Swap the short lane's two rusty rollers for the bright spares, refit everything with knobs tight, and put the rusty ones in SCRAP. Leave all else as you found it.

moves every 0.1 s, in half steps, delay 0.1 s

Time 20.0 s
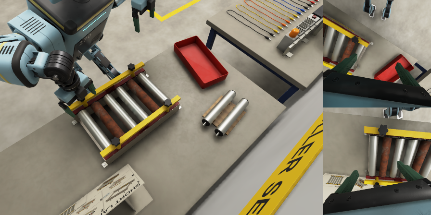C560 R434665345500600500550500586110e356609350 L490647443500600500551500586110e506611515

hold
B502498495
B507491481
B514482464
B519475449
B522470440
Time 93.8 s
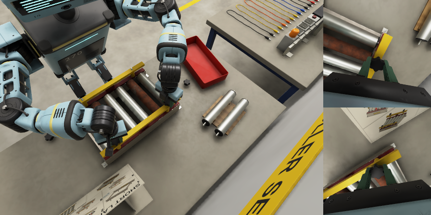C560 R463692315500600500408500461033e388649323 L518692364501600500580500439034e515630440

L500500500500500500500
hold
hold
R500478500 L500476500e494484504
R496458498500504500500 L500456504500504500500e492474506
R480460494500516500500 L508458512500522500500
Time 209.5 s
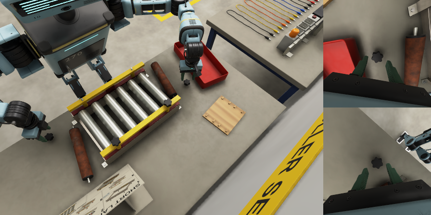C560 R376716331500600500495500600051e299655336 L547716418500600500400500491052e531652492

hold
hold
hold
hold
hold
R500524498500502500500 L500522498
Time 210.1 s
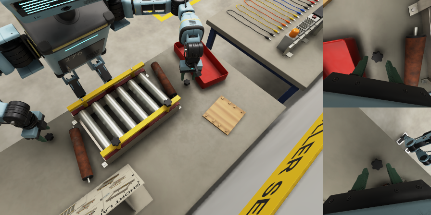C560 R376716331500600500494500600051e300655336 L547716418500600500400500491052e531652492

R500546498 L500546498498502500500e500506498
R500552500500502500500 L500554500e500510498
R500544500 L500544500500502500500
R500526500 L498528500
R500508500
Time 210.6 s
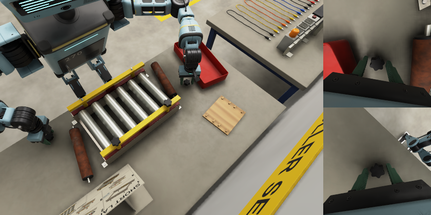C560 R376727331500600500496500600051e301656335 L547727418500600500400500493052e532655491

hold
R500500500500500500472 L500498500500500500472
hold
L500500500
hold
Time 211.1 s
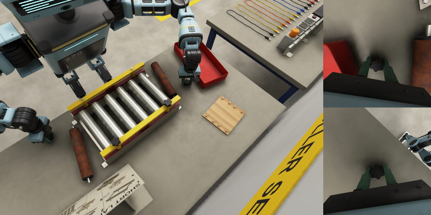C560 R376727331500600500496500600033e301656335 L547727418500600500400500493034e532655491

hold
hold
R500476500 L500476500
R504450500500496500500 L496452498500498500500
R514434508500470500500 L476438498500484500500
R528430516500438500500 L452440500500468500500
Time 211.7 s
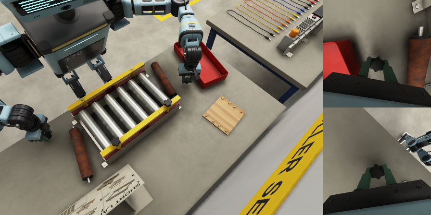C560 R377720331500600500492500600033e301656335 L546720418500600500400500490034e532653492

R540434524500414500500 L424440500500450500500
R546442528500400502500e548472468 L402440498500436502500e500490506
R546448530500396502500e552468468 L392444496500430502500e498472498
R546452530502396500500e552468472 L390450498500428502500e498464488
R544458532502398500500e554470474 L390450498500428502500e498468482
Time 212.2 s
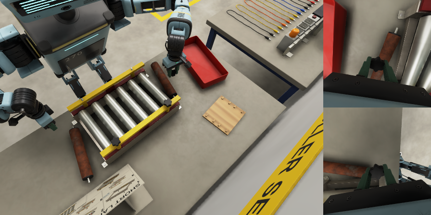C560 R388703338500600499418500558033e311649328 L523704417501600499420500441034e531648494

R544462532500398500500e556472476 L388454498500428502500e498470470
R544462534500396500500e556472478 L386452496500428502500e498464462
R544462536502394500500e560472482 L384450496500430502500e496460450
R544464538502392500500e562472484 L384450496500432502500e490450442
R544464542500392500500e564474486 L388452498500436502500e484444436
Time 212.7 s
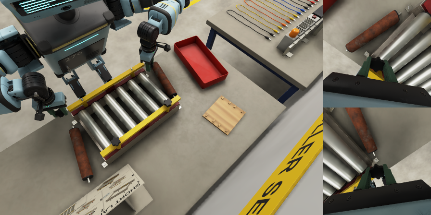C560 R402692349500600500411500454033e330640321 L489689416501600499480499402034e530635481

R544466544500390500500e568474488 L400456498500444502500e480444440
R544470548500388500500e570478492 L424466498500458502500e480454452
R544472550502390500500e572482494 L452478498500474502500
R542476548502396500500e570484498 L478490500
R536482544502410500500e564490500 L494496500500498502500
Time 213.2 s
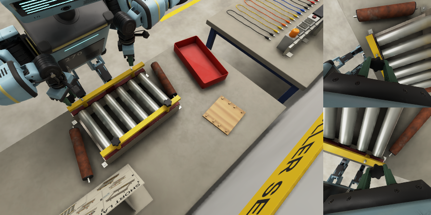C560 R413683362500600500494500400033e350633319 L472682416501600499513499401034e525625471

R528490536500430500500e552496500
R518494522500456500500e534496502
R508498510500480500500
hold
hold
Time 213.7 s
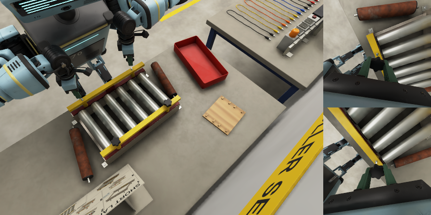C560 R418682367500600500531500405033e358633319 L472681416500600499513499401034e525625471

hold
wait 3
R498518500 L500516500
R496534502 L502534500
R496538502 L502538498
R498534502 L502534498
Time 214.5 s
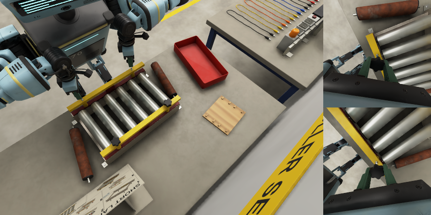C560 R417686367500600500531500405033e358636318 L472686416500600500513500401034e526628470

R498530502 L500528500
R500524502 L500522502
R500520500 L500520500
R500518500502500500500 L500518500
R500512500 L500512500
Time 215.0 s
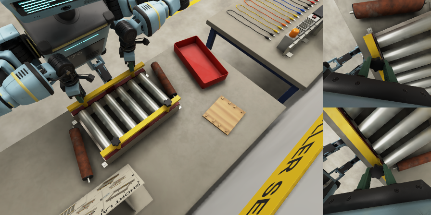C560 R417693368500600500531500405033e359640318 L472693416500600499513499401034e527631468

hold
L502506500502500500500
hold
hold
R498508500500548500500e498492502 L502506500502548500500
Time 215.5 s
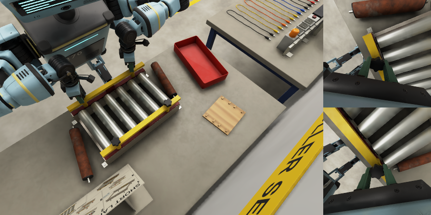C560 R417693368500600500531500405033e359640318 L472693416500600500513500401034e527631468

R500508498500598500500e494484502 L500506500502598500500
R500508498500616498500e494486502 L500506500502616500500e504516496
R500508498500618498500e494490502 L500506500502618500500
R500508498500620498500e494488502 L500506500502618500500
R500508498500618498500e496486504 L500506500502618498500
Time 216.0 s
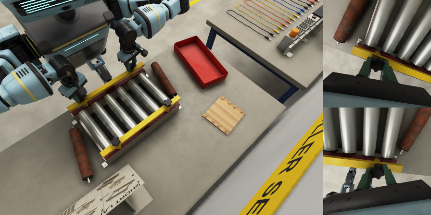C560 R417693368500600500435500424033e358635319 L472693416500600500423499436034e528635468

R500508498500620498500e494484504 L500506502502620498500
R500508498498620498500e498486504 L500506502502618498500
R498508498498618500500e498486504 L502506502500618498500
R498508498498618500500e498486504 L502506502500618498500
R498508498498620500500e498486504 L502506502500618498500
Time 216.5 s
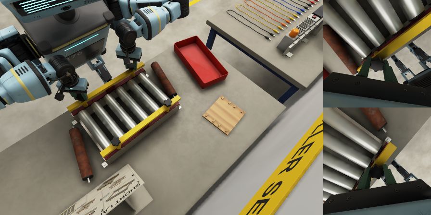C560 R417693368500600501403500524033e357630320 L471693416499600500409500541034e529640467

R498508498498620500500e498482506 L502506502500618498500
R498508498498618500500e498480506 L502506500500618498500
R498508498498618500500e500482506 L502506500500620498500
R498508498498618500500e500482506 L502506500500618498500
R498508498498620500500e500480508 L502506500500618500500
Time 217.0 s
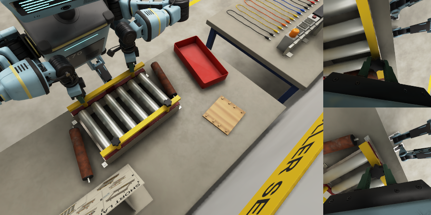C560 R417693368501600501478499598033e357625322 L471693416500600500495500600034e529644466

R498508498498620502500e502480508 L502506500500620500500
R498508498498618502500e502478508 L502506500498620500500
R498508498498618500500e502478510 L502506498498618500500
R498508498500618502500e502478510 L502506498498618500500
R498508498500618502500e502478510 L502506498500618500500
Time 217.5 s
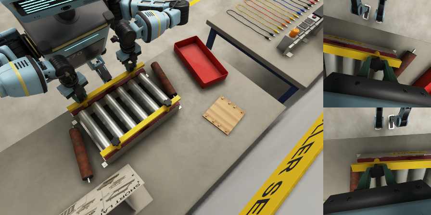C560 R417694368501600501578499563033e356619324 L472693416500600500587500549034e530648465

R498508498500620502500e504476512 L502506498500618500500
R498508498500618502500e502476512 L500506498500618500500
R498508498500610500500e504478514 L500506498500610500500
R498508498500570500500 L500506498500570502500
R498508498500526502500
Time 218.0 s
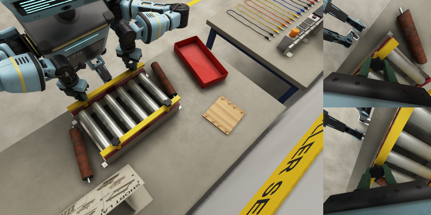C560 R417694368501600500596499473033e356613327 L472694416500600500591500458034e530651464

hold
hold
R498508498500500500519 L500506498500502500519
hold
hold
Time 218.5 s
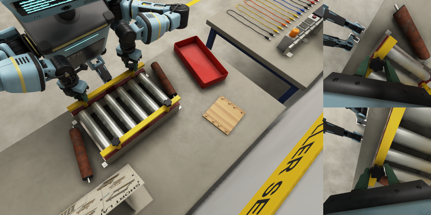C560 R417695367501600500596499471052e356614327 L472694416501600500590499456053e530652464

R500500500
R500498502500474502500e502528484 L500498502500474502500
R500496500500428502500e500560468 L500496500500428502500
R500496498500396500500 L500496498500396500500
R500498498500388500500 L500498498500386500500e500484504
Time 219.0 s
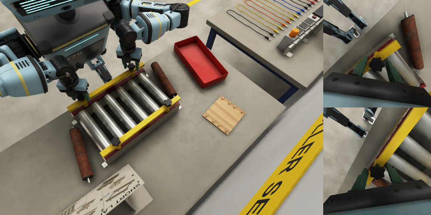C560 R417694368500600500600500506052e357620324 L472694416500600500599500490053e530651464

R500498502500386500500 L500500500500384500500
R500500502500384500500 L500500502500384500500
R500500500500384500500e502518494 L500500500500386500500e502482502
R500500500500384502500 L500500500500384500500
R500500500500386502500 L500500500500384500500
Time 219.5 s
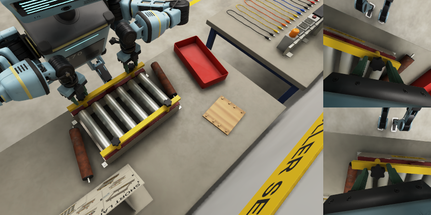C560 R417694368500600500531500595052e357628321 L472694416500600500546500589053e530646465

R502502500500384500500e502518494 L500500500500384500500e500484504
R502500500500384500500 L500500500500386500500
R500500500500384500500 L500500500500384500500e496482502
R500500500500386500500 L500502500500384500500
R498500500500386500500e502512498 L500500500500386500500
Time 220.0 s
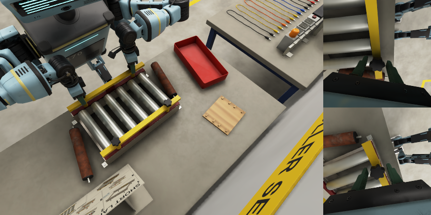C560 R417694367500600500430500572052e358634319 L472694416500600500442500581053e529642466

R500502500500384500500 L500500500500386500500
R500500500500386500500 L500500500500386500500e496478504
R500500500500384500500 L500500500500384500500
R500500500500384500500e504514498 L500500500500384498500
R500502500500386500500 L500500500500384498500
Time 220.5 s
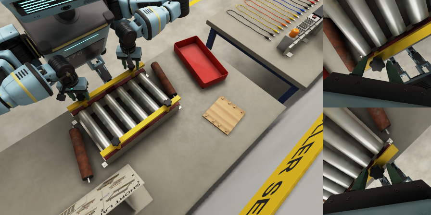C560 R417694367500600500404500471052e358638318 L472694416500600500401500486053e528637467

R500500500500386500500 L500500500498384500500
R500500500500384500500e504512498 L500500500498384500500e496482506
R500500500500384500500 L502500500500386500500
R500500500500384500500 L500500500500386500500
R500500500500386500500e504512498 L500500500500384500500e496480504
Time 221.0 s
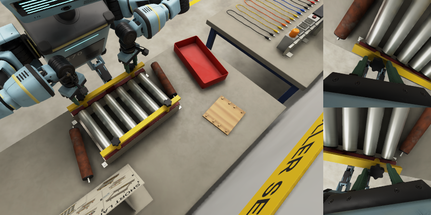C560 R417694367500600500482501402052e359643317 L472694416500600500466500406053e528633468

R500500500500410500471 L500500500500410500471
R500500500500456500500 L500500500500456500500
hold
hold
hold
